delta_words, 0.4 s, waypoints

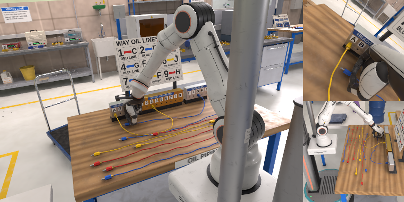R -149 585 1016, -1 100 -8, -41 7 91, 0, tips 24 55 154, 27 75 156, 9 62 95, -14 58 86, -30 58 77. Base. Camera 590, -3 41 91, 100 6 0

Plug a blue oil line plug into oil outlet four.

R up 23 tipaway 0t501503499i500497498m500500497r499501495l500501497 B500500500
